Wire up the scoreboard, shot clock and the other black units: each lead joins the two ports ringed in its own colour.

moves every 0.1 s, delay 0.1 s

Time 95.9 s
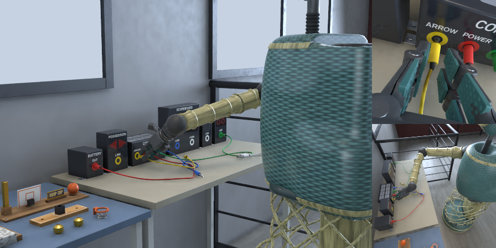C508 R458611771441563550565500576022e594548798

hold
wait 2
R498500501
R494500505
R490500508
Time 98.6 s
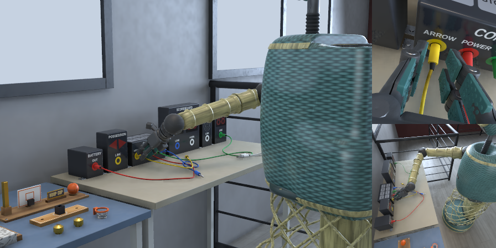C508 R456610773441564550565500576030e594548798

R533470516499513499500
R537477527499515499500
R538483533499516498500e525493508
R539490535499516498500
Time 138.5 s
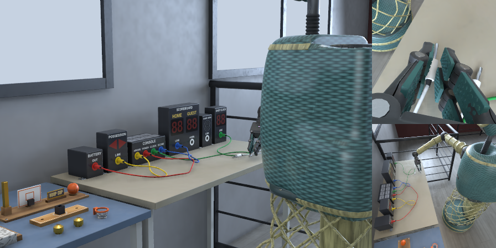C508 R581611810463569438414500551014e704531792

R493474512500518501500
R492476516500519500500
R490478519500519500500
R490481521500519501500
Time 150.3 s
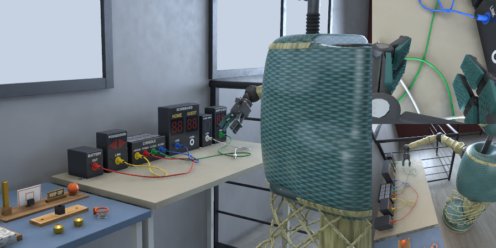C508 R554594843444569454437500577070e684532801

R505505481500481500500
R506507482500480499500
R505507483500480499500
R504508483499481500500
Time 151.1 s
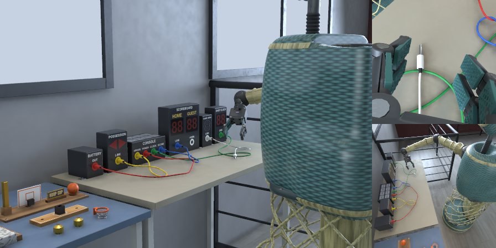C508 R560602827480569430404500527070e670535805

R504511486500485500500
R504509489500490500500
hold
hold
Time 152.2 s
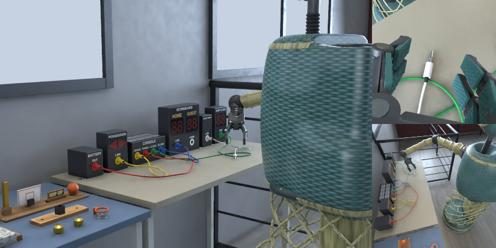C508 R561605823491568428401500512070e667536806

hold
R499509495500499500460
R498518491
R497522492500499499500
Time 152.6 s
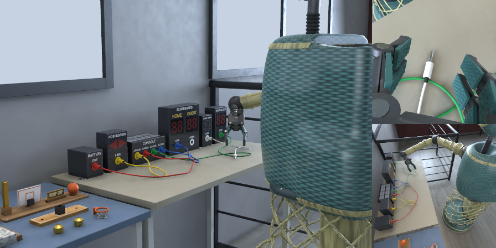C508 R561608822492568427401500511066e666537806

R498519495
R499518495e499510499
R499516496
R499511498
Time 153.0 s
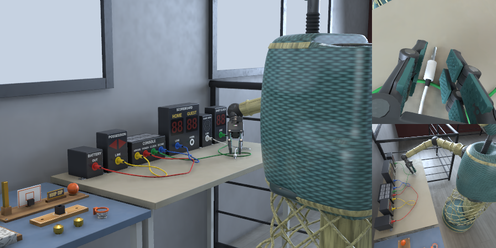C508 R560617820493568427401501511030e665540806

R499505499
hold
R500499499501500500470
hold
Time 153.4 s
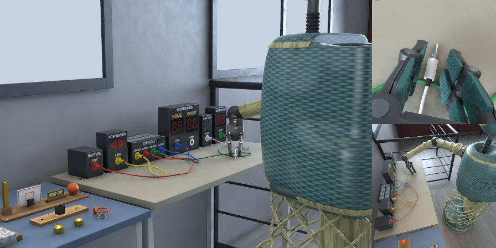C508 R560619820493568427401500511030e664542806

hold
hold
hold
hold
R499486500500502500500
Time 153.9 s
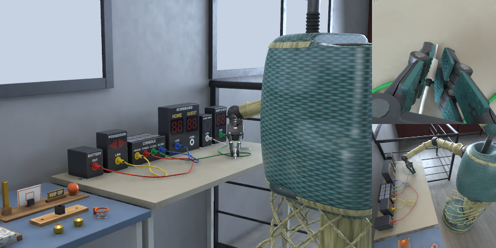C508 R560619820493569428401500511014e664542806

R499473500500505500500
R498472501500511500500
R498479501499517500500
R496483502499520501500
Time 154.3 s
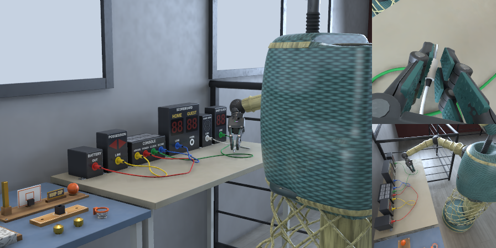C508 R560610820484569429403501522014e669538805

R496484503500520501500
R495484503500520500500
R494484504500520500500
R493485505500520500500
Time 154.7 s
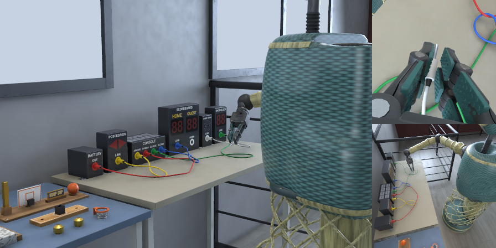C508 R558603821464569437413501550014e680536802

R493486505500520501500
R492487506500520501500
R491488507500520500500
R489489507500519500500
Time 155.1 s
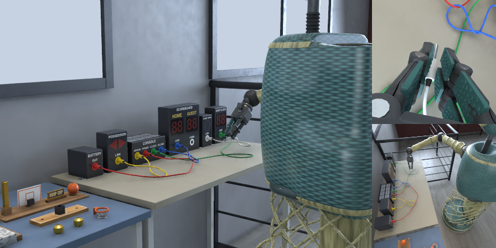C508 R554597824445568452434500575014e690532799

R488491509500519500500
R488493509500520501500
R488495509500520501500
R488497510500520500500
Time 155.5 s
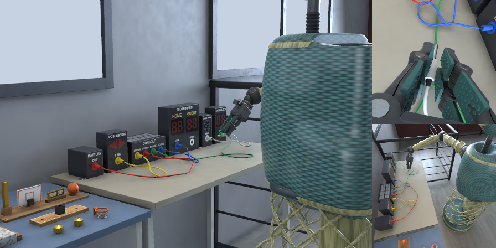C508 R549594828434568467456500590014e693531798

R487499510500520500500
R486499510501520500500
R487501510501520500500
R487502510501520500500e495493502
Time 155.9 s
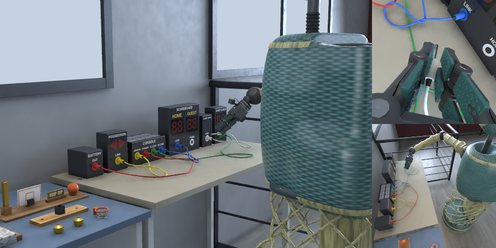C508 R544593833428568488484500599014e695529797

R487503510500520499500e493491503
R488504509500519499500e490489504
R488504509501519500500e488489505
R489506508501519500500e488495505
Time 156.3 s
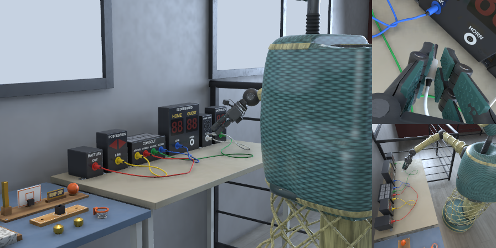C508 R538595837427568509512501599014e692525798

R490508508500519500500e488500505
R490509509500519500500e486507506
R489508509501519499500e483510507
R490509508501520499500
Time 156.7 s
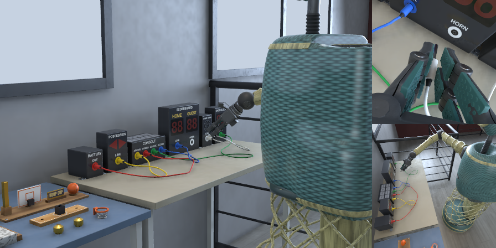C508 R533598841433568531542500591014e684525801

R490511508501520500500
R488513511501515500500
R485518512500508500500
R488514509500503500500
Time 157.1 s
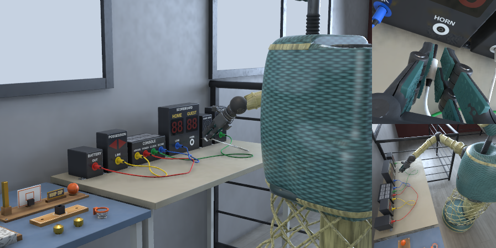C508 R529603845441568544559500580014e678529803

R494506504
R500500500
hold
hold
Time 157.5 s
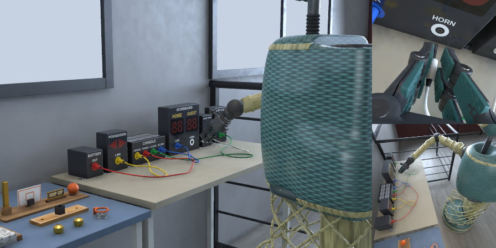C508 R526606847441567545561500580014e673531804

R495505504502501502500
R490509508504501505500
R488510510504500505500
R488507510503500504500
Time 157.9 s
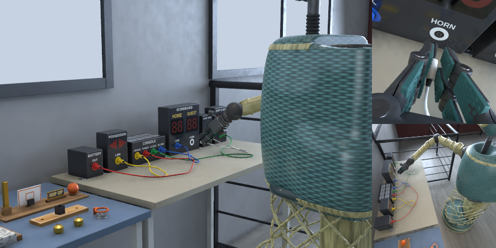C508 R523609849438563547561500579014e671535805

R489502508
R491500507
R491499507
R490500507
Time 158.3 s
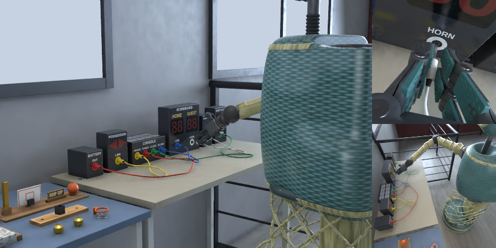C508 R519610853437561548561500579014e668536806

R490500507
R491499507
R492498506
hold
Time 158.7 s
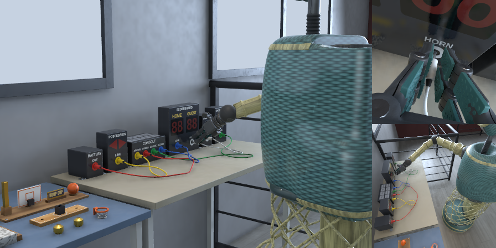C508 R516610855437561548561500579014e664535806

R499500500
R500500499
hold
R500500498
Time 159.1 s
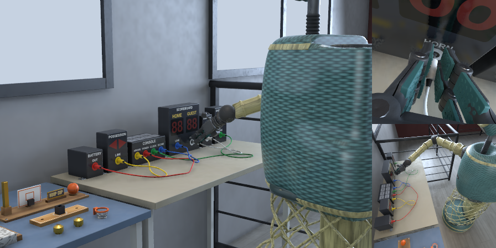C508 R515610856437561549561500579014e663535807

hold
hold
R500500499500499500510
R500500499500499500509
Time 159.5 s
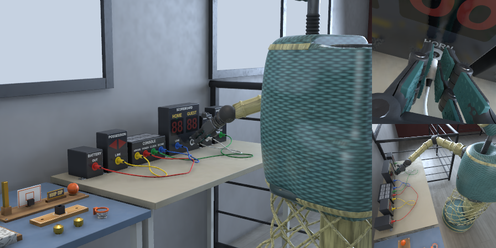C508 R515610855437561549561500579016e663536807

hold
hold
R504500495
R513503488
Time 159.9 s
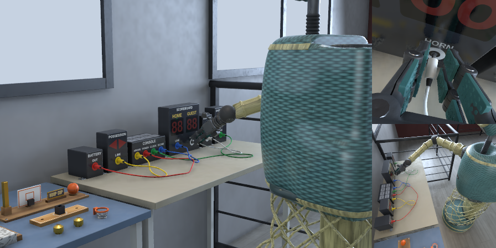C508 R516610855437561548561500579023e663536806

R514503487e516507496
hold
hold
hold
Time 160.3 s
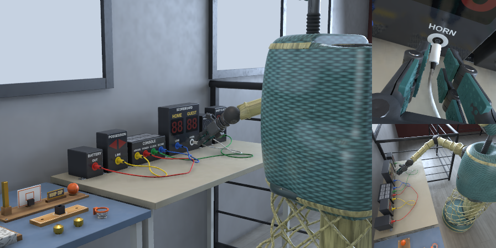C508 R520611852437561548561500579023e668537805

hold
R501499499500500500477
R500500500
hold
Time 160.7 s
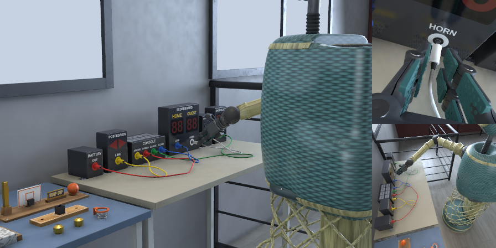C508 R520611852437561548561500579013e668537805

hold
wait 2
R497499501
R492499505
R489499508
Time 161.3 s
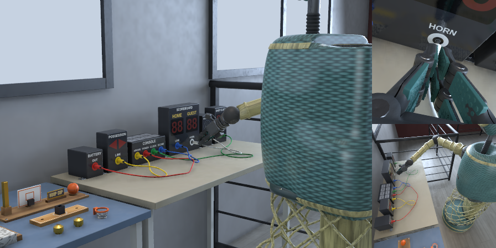C508 R520611852437562548561500579004e667537806

R487500509
R488501508
R490500508
R489500509
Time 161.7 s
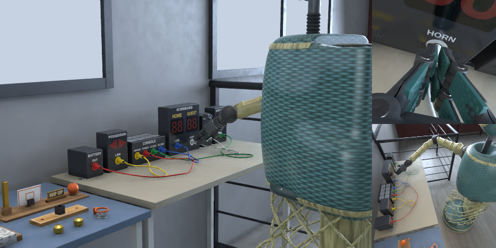C508 R518611854438562548561500579004e665536806

hold
R491501507
R495501504
R498501501
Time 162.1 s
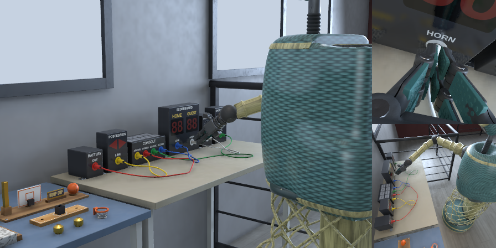C508 R518611854438562548561500579004e665536806

R499501499
R500501498
hold
R500501499500500500522
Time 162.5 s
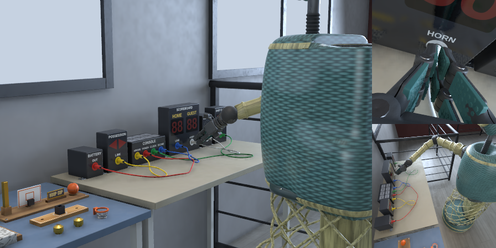C508 R518611853437561548561500579004e666537806

R499501500
hold
hold
hold
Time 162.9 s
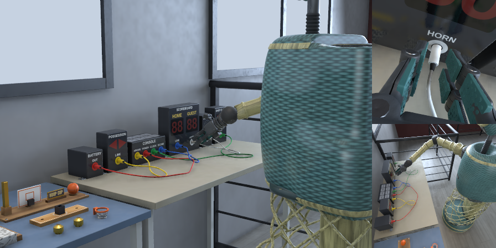C508 R517611854437561548561500579028e665537806

hold
hold
R498500499
hold
hold
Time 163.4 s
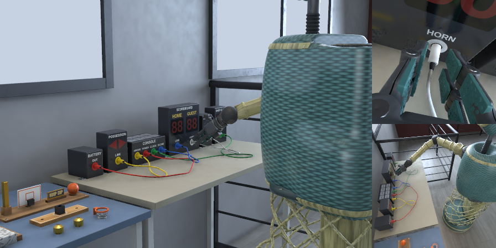C508 R518611854437561548561500579028e665537806

R500499500
hold
hold
R508485493500500500504
R517469485499500499540
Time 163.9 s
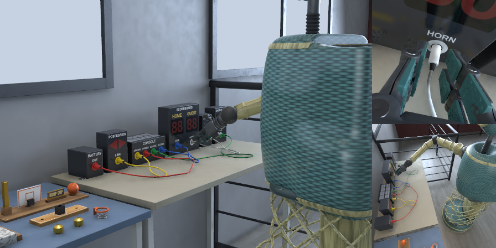C508 R519609853437561548561500579028e667536806

R525459479498500498540
R528459476498500497540
R530461475498500497540
R531462474498500497540e536487487
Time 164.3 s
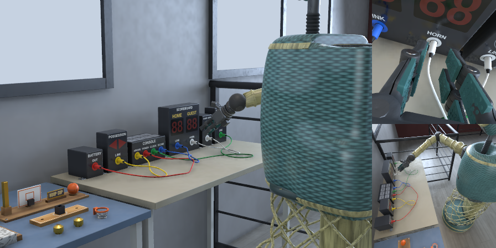C508 R529594845439564547561500579028e677529803

R531462474498500497540
R530462474498499498529
R526467477498499498500
R520475482498500498500
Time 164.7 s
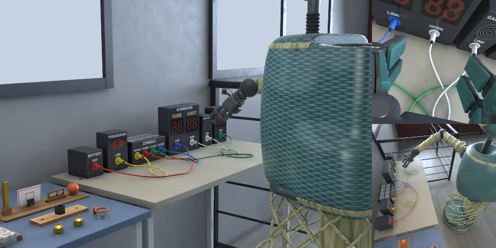C508 R542579834441567546561500579080e693523798

R510486491
R503496497
hold
hold
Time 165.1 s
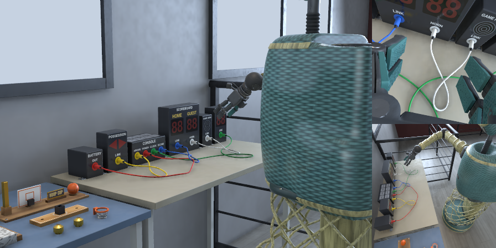C508 R547574831442568545561500579080e699521795

hold
hold
hold
hold
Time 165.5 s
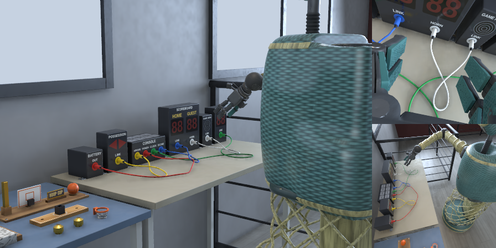C508 R547574831442568545561500579080e699521795

hold
hold
hold
hold
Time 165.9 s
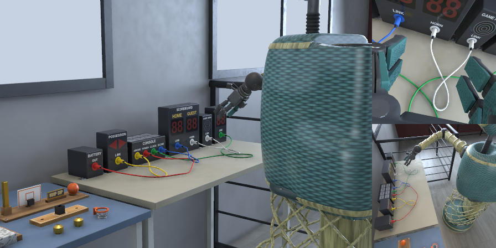C508 R547574831442568545561500579080e699521795

done
